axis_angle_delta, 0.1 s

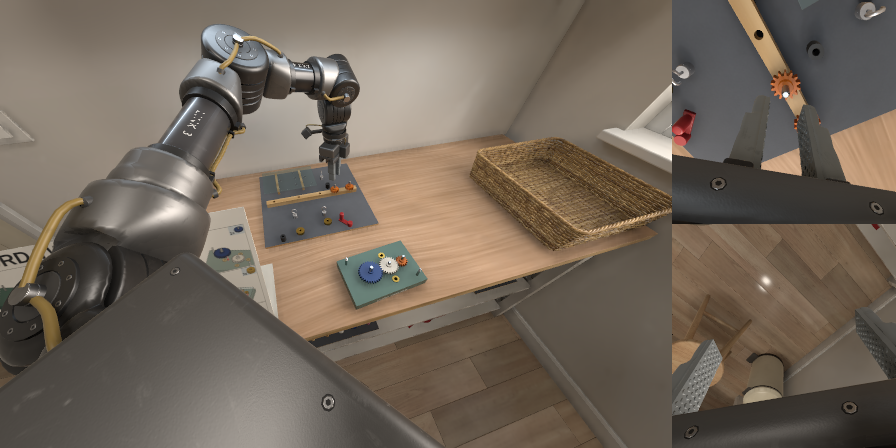R 403 -338 1071, 0 0 -100, 96 29 0, 110. L 628 387 938, 0 0 -100, 99 14 0, 24. Base. Head 33 49. Camera 116 43 1391, 55 36 -75, 55 -83 0

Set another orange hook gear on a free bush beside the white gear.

right position: 0.0 -0.1 0.0
left position: 0.1 -0.1 -1.1; rotation: 0.92 -0.26 -0.31 0.5
base: 0.0 0.0 0.0
